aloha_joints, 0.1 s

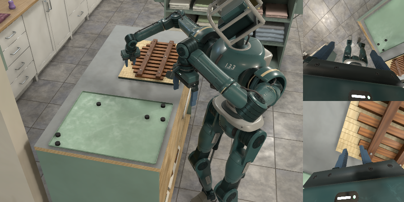R joints 94 103 -113 90 71 -72 92, 255 -677 92, -7 -29 -95, -99 15 2, 37. L joints 115 31 -75 95 -64 115 -108, 398 123 446, 0 0 -100, 0 -100 0, 110. Torso joints 487. Base. Camera 1030 1013 1297, -37 -68 -63, -87 49 -1
[2.003, 0.546, -1.308, 1.653, -1.124, 1.998, -1.885, 1.00, 1.643, 1.800, -1.980, 1.570, 1.236, -1.250, 1.602, 0.34, 0.487, 0.000, 0.000, 0.000]

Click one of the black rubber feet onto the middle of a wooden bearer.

[2.003, 0.546, -1.308, 1.653, -1.124, 1.998, -1.885, 1.00, 1.626, 1.699, -1.972, 1.568, 1.266, -1.230, 1.531, 0.34, 0.487, 0.000, 0.000, 0.000]
